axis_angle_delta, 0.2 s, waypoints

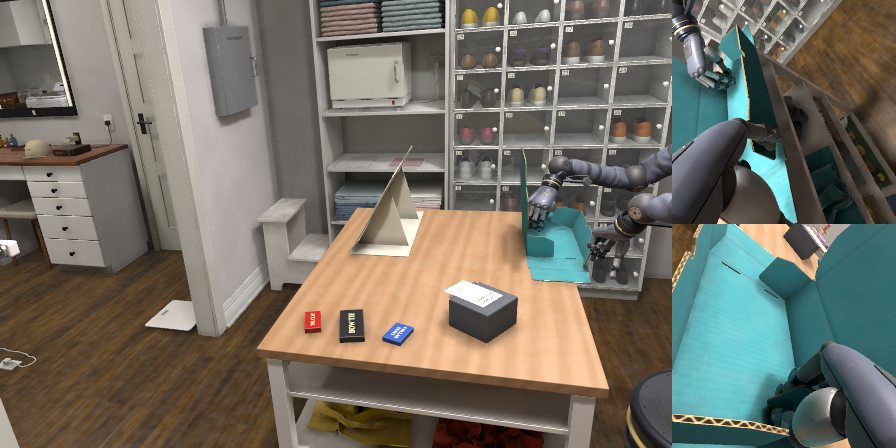R 598 -106 858, 16 7 -98, 39 91 13, 0, tips 13 40 123, 21 51 126, 5 52 123, -13 53 121, -26 54 109. L 453 225 882, 25 10 -96, -18 98 5, 96, tips 15 12 123, 24 -106 124, 7 -106 125, -10 -40 66, -21 -39 60. Base. Camera 725 1599 1523, 31 -88 -36, -95 -31 -7

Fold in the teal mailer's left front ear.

right position: 0.1 -0.2 -2.4; rotation: 0.19 0.96 -0.22 2.3; thumb: 0.6 2.7 -1.2; index: -0.1 -1.5 -0.8; middle: 0.0 -0.6 -0.2; ring: 0.1 -0.2 0.0; little: -0.1 -0.3 -0.1
left position: 3.5 -0.4 0.7; rotation: -0.18 0.94 -0.28 5.3; thumb: 0.0 0.1 0.0; index: 0.0 0.0 0.0; middle: 0.0 0.0 0.0; ring: 0.0 0.0 0.0; little: 0.0 0.0 0.0
base: 0.0 0.0 0.0
